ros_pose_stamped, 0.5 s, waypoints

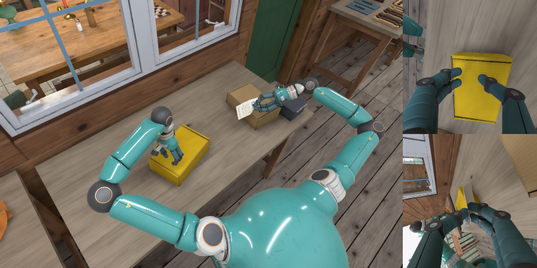R 547 -219 200, 30 81 -51, -19 -47 -86, 0, tips 0 -9 145, 12 4 145, -12 4 145. L 458 230 152, -7 -5 -100, 83 54 -9, 29, tips 0 24 145, 12 -23 147, -12 -23 147. Base. Camera -77 365 1006, 55 -28 -79, -40 -92 4
right_pose: {position: {x: 0.5473, y: -0.2192, z: 0.1998}, orientation: {x: -0.854, y: 0.158, z: -0.084, w: 0.489}}
right_gripper: {position: 0.0000}
right_thumb: {thumb_x: 0.0000, thumb_y: -0.0093, thumb_z: 0.1446}
right_index: {index_x: 0.0115, index_y: 0.0037, index_z: 0.1451}
right_middle: {middle_x: -0.0115, middle_y: 0.0041, middle_z: 0.1453}
left_pose: {position: {x: 0.4585, y: 0.2302, z: 0.1524}, orientation: {x: -0.476, y: -0.878, z: 0.038, w: 0.022}}
left_gripper: {position: 0.0291}
left_thumb: {thumb_x: 0.0000, thumb_y: 0.0236, thumb_z: 0.1454}
left_index: {index_x: 0.0115, index_y: -0.0225, index_z: 0.1467}
left_middle: {middle_x: -0.0115, middle_y: -0.0226, middle_z: 0.1466}
base: {forward: 0.0000, left: 0.0000, turn_left: 0.000}

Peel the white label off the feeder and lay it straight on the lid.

right_pose: {position: {x: 0.5537, y: -0.0938, z: 0.1904}, orientation: {x: -0.868, y: 0.004, z: 0.002, w: 0.496}}
right_thumb: {thumb_x: 0.0000, thumb_y: -0.0069, thumb_z: 0.1435}
right_index: {index_x: 0.0115, index_y: 0.0023, index_z: 0.1446}
right_middle: {middle_x: -0.0115, middle_y: 0.0001, middle_z: 0.1433}
left_pose: {position: {x: 0.4584, y: 0.2306, z: 0.1526}, orientation: {x: -0.476, y: -0.878, z: 0.039, w: 0.021}}
left_thumb: {thumb_x: 0.0000, thumb_y: 0.0235, thumb_z: 0.1455}
left_index: {index_x: 0.0115, index_y: -0.0223, index_z: 0.1470}
left_middle: {middle_x: -0.0115, middle_y: -0.0224, middle_z: 0.1470}
base: {forward: 0.0001, left: -0.0003, turn_left: 0.000}
